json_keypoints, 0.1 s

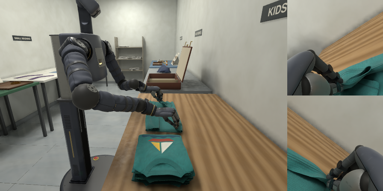R 574 -218 39, 51 1 -86, 86 1 51, 0, tips 16 40 124, 22 51 126, 3 45 125, -12 47 121, -28 49 110. L 492 101 69, 43 15 -89, -83 -30 -46, 0, tips 16 -42 125, 21 -54 127, 7 -50 126, -13 -47 122, -28 -49 109. Base. Camera 486 -1009 443, -10 95 -29, 100 9 -2
{"right": {"points": [512.4, -219.1, 141.8, 565.6, -217.9, 33.8, 582.7, -217.8, 44.1], "thumb": [15.9, 40.3, 124.4], "index": [22.5, 51.2, 126.0], "middle": [2.6, 45.3, 125.2], "ring": [-12.2, 47.1, 121.3], "little": [-28.0, 48.9, 109.7]}, "left": {"points": [440.3, 82.7, 175.1, 484.1, 98.0, 64.0, 500.8, 104.0, 73.2], "thumb": [15.9, -41.7, 125.2], "index": [21.2, -53.7, 126.6], "middle": [6.5, -50.3, 126.1], "ring": [-12.8, -47.0, 121.7], "little": [-27.6, -49.3, 109.0]}, "base": [0.0, 0.0, 0.000]}

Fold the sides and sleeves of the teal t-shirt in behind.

{"right": {"points": [506.9, -219.0, 136.1, 563.0, -218.2, 29.6, 579.9, -218.0, 40.3], "thumb": [20.4, 77.2, 104.0], "index": [17.7, 26.6, 114.0], "middle": [5.6, 36.4, 119.8], "ring": [-12.2, 47.2, 121.4], "little": [-27.9, 48.9, 109.7]}, "left": {"points": [428.9, 79.3, 160.3, 474.2, 97.3, 50.2, 490.5, 103.9, 59.8], "thumb": [19.8, -80.7, 103.2], "index": [19.1, -29.3, 115.4], "middle": [4.7, -38.2, 119.4], "ring": [-12.8, -47.7, 121.6], "little": [-27.5, -49.3, 109.2]}, "base": [-0.1, 0.0, 0.000]}
